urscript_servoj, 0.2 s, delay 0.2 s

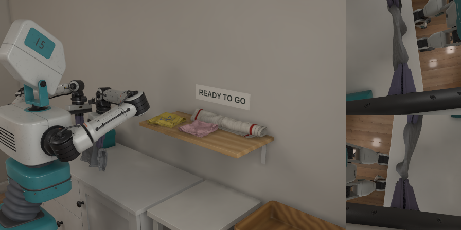R joints 112 14 -97 99 -64 76 -6, 370 41 207, -8 16 -98, 100 -2 -8, 2. L joints 96 58 -80 116 -71 98 -29, 372 213 207, -9 -15 -98, -100 1 9, 2. Torso joints 305. Base. Camera -529 -1360 839, 68 68 -29, 71 -71 -1
servoj([1.9508, 0.2426, -1.6995, 1.7312, -1.1110, 1.3291, -0.1126]) # right
rq_move(251) # right
servoj([1.6804, 1.0097, -1.3890, 2.0217, -1.2359, 1.7050, -0.5134]) # left
rq_move(251) # left
set_torso([0.305])
set_base([0.000, 0.000, 0.0000])

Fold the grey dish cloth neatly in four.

servoj([1.9055, 0.2676, -1.6722, 1.8219, -0.9755, 1.3364, -0.0487]) # right
rq_move(249) # right
servoj([1.6496, 1.0407, -1.3868, 2.1159, -1.0787, 1.7482, -0.4136]) # left
rq_move(249) # left
set_base([0.000, 0.000, -0.0003])
